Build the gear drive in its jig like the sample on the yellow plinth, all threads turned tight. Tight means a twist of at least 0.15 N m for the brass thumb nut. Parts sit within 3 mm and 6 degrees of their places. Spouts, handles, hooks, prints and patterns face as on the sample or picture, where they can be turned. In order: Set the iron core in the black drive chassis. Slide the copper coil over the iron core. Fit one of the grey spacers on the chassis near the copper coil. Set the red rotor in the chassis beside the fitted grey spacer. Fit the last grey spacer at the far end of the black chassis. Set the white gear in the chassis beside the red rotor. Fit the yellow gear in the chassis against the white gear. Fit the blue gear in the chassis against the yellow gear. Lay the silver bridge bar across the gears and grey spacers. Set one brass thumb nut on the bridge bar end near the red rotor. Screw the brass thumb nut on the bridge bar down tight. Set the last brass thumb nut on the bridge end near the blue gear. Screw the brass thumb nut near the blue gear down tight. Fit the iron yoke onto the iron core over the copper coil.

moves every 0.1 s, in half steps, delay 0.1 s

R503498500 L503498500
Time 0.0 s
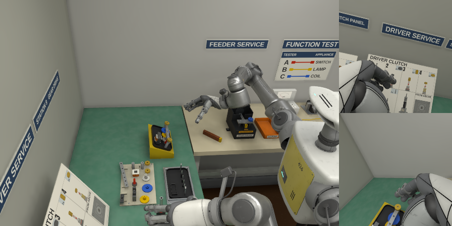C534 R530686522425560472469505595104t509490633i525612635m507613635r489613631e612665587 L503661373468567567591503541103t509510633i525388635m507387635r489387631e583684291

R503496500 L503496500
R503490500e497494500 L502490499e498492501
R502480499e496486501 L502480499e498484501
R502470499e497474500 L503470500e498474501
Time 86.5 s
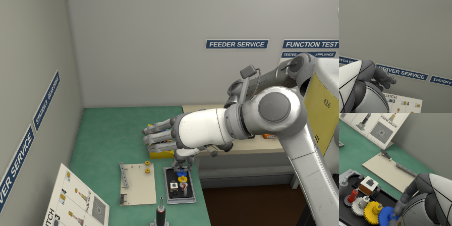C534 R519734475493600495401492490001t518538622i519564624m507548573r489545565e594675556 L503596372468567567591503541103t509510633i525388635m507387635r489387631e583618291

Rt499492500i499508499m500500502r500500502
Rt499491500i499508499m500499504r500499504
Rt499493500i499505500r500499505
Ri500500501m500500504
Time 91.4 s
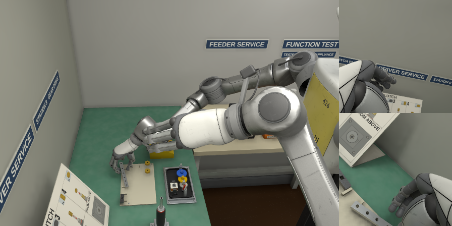C534 R455732474496600499405496470025t515530634i525572635m507572635r489544571e554658528 L503596372468567567591503541103t509510633i525388635m507387635r489387631e583618291

hold
hold
R504506502
R504514502
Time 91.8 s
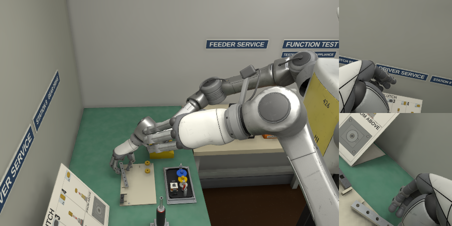C534 R455733474496600499405496470025t515530634i525572635m507572635r489544571e554658527 L503596372468567567591503541103t509510633i525388635m507387635r489387631e583618291

R504522502
R503522500t500501500i500498500m500499500
R503518500t501504500i500495500m500495500e497504484
R501512502
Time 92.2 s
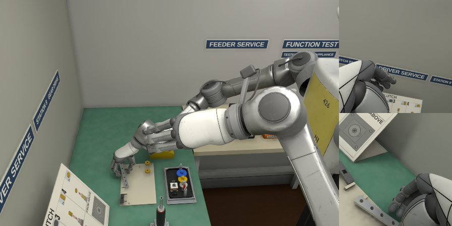C534 R455737474496600499405496470022t515531634i525570636m507570635r489544571e554660525 L503596372468567567591503541103t509510633i525388635m507387635r489387631e583618291

Rt501504500i500495500m500495500
Rt501503500i500495500m500495500
R504498502t500503500i500495500m500495500
Rt500503500i500494500m500495500
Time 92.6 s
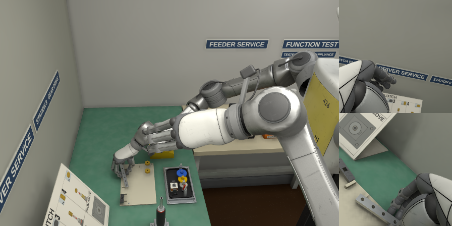C534 R455738474496600499405496470013t516535634i525564636m507564636r489544571e554660525 L503596372468567567591503541103t509510633i525388635m507387635r489387631e583618291

Rt500503499i500498499m500499499
Rt501512496i499495497m500496497r500500498
R503494503t502520493i498492496m499493496r500500497
R501484502t502521493i498491497m499491496r500500497
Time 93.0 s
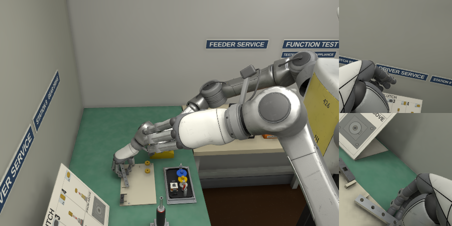C534 R455738474496600499405496470010t516537634i525563635m506563635r489544569e554660525 L503596372468567567591503541103t509510633i525388635m507387635r489387631e583618291

R501470502t502519493i498490497r500500497
R504464502t501519493m500491496r500500497
R504470502t501518493r500500497
R503482500t501518494r500500497
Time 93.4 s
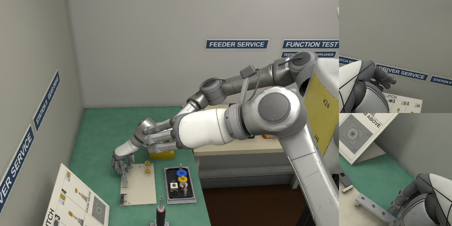C534 R455732474496600499405495470010t516537633i525563636m507563635r489544566e554658528 L503596372468567567591503541103t509510633i525388635m507387635r489387631e583618291

Rt501518494r500501497
Rt501518494r500501497
Rt501519493r500501497
R504496502t501519493r500501498
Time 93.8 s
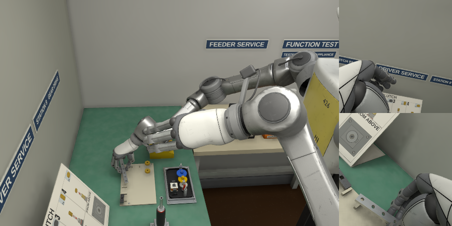C534 R455732474496600499405496470010t516537634i525563635m507563635r489545562e554657528 L503596372468567567591503541103t509510633i525388635m507387635r489387631e583618291

Rt501519493r500501498
Rt501519493r500502499
R501496502t501519493
R501486502t501519493
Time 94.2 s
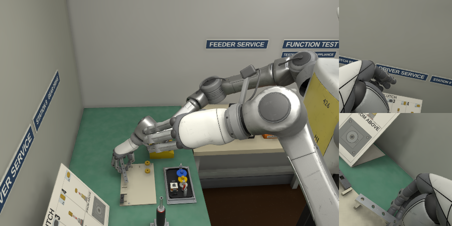C534 R455731474496600499405496470010t516537634i525563635m507563635r489547560e554657528 L503596372468567567591503541103t509510633i525388635m507387635r489387631e583618291

R507472499t501519493
R530458498500502500500t501519493
R556450495500504500500t501519493
R583462493497506500500t501519493e531502555
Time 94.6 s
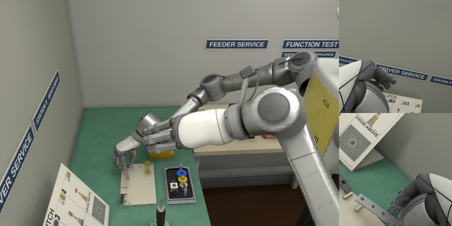C534 R462723473495600499404495472010t516537634i525563635m507563635r489547560e556656535 L503596372468567567591503541103t509510633i525388635m507387635r489387631e583618291

R600480489497508500500t501519493e540514553
R609494486499508498500t501518493e545524544
R609498486499508498500t500518493e544528536
R609500486499510498500t500518493e544530531
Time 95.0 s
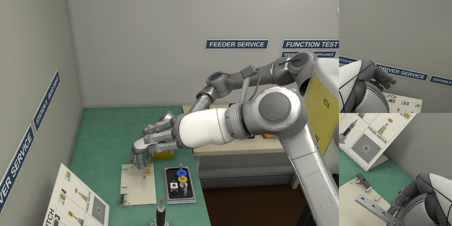C534 R481721471495600498403495477010t516537633i525563635m507563635r489547560e566660545 L503595372468567567591503541103t509510633i525388635m507387635r489387631e583618291

R611502485500510497500t500518493e543532524
R611500485500508497500t500518494e542530519
R611500485499508498500t500518494e541530515
R608502485499508498500t500518494e542532512
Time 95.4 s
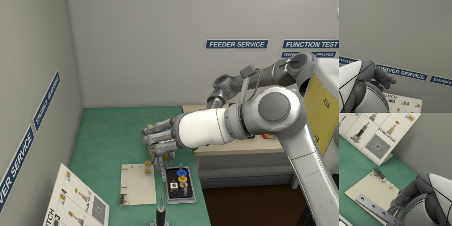C534 R503721468495600498402495483010t516537633i525563635m507563635r489547560e575666550 L503596372468567567591503541103t509510633i525388635m507387635r489387631e583618291

R599504487499508498500t500519493i499490496e539532506
R579508491500506497500t500519493e531528500
R556512492500504497500t500519493e521522498
R530512495t500519493e510512497
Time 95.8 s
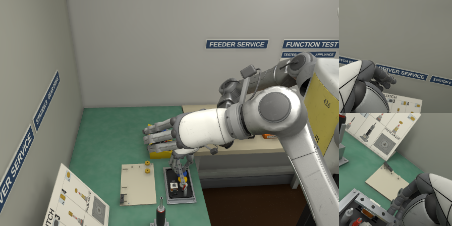C534 R519722465495600498401495488010t516537633i526562635m507563635r489547560e583672551 L503596372468567567591503541103t509510633i525388635m507387635r489387631e583618291

R512508498t500519493
R503504500t500519493
Rt500519493
Rt500519494
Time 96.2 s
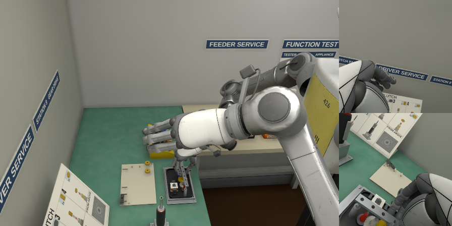C534 R521724465496600498401496488010t516537633i526562635m507563635r489547560e583673551 L503596372468567567591503541103t509510633i525388635m507387635r489387631e583618291

Rt500519494
Rt500519493
R501500502501502502500t500519493
R501502502504504502500t500519493
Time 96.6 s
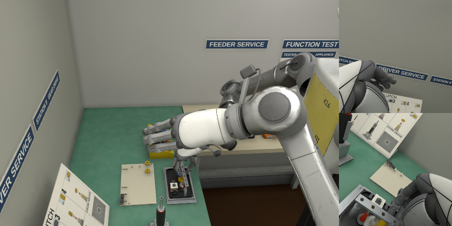C534 R521724465496600498401495489010t516537634i526562635m507563635r489547560e583673551 L503596372468567567591503541103t509510633i525388635m507387635r489387631e583618291

R501504502503504500500t500519493
R501506502t500519493
R501506502t500519493
R503506503t500519493
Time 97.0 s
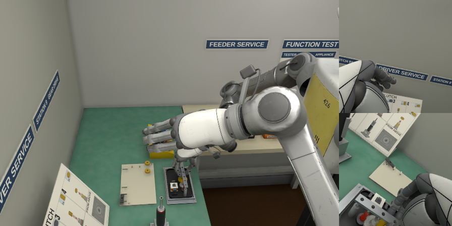C534 R520725465496600500401496490010t516537634i526562635m507563635r489547560e583674550 L503596372468567567591503541103t509510633i525388635m507387635r489387631e583618291

R503506503t500519493
R503508500t500519493
R503508500t500519493
R501508502t500519493
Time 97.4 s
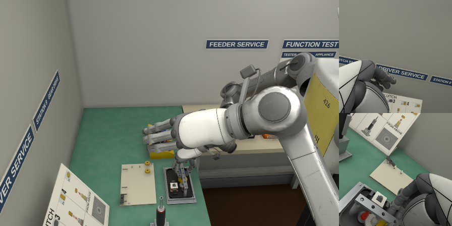C534 R521727465496600500401496490010t516537634i526562635m507563635r489547560e584675549 L503596372468567567591503541103t509510633i525388635m507387635r489387631e583618291

R501508502t500519493
R503510500t500519493
R503508500t500519493
R501504502t500519493
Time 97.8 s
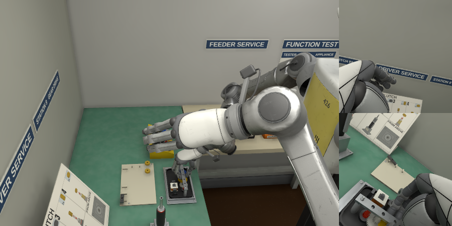C534 R521729465496600500401496490009t516537634i526563635m507563635r489547560e585676549 L503596372468567567591503541103t509510633i525388635m507387635r489387631e583618291

R501502502t500519493
R501500502t500519493
Rt500519493
Rt500519493
Rt500514495i498493497m500494497
Rt500505498i499498499m500498499
Rt500499500i500501500m500501500
hold
Ri500501500m500501500
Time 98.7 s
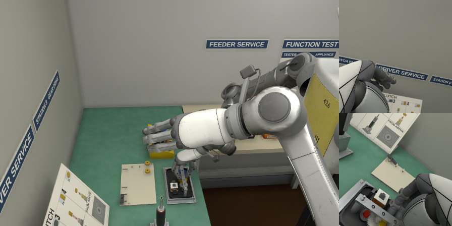C534 R521729465496600500401496490012t516535634i525564635m507564635r489547560e585676549 L503596372468567567591503541103t509510633i525388635m507387635r489387631e583618291

Rt500499500i500501500m500501500
Rt500497500i500503500m500503500
Rm500503500
Ri500504500m500503500r500499502
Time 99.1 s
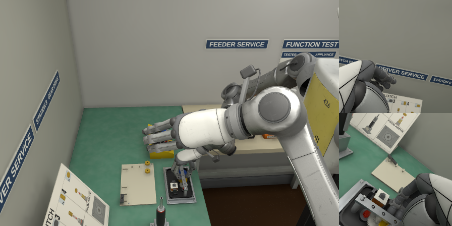C534 R521730465496600500401496490018t516533634i526567635m507567635r489547560e585676549 L503596372468567567591503541103t509510633i525388635m507387635r489387631e583618291

Rm500502500r500498506
R501496502m500502500r500497507
R501486502r500498507
R497472503t500498500i500503500m500503500r500499505
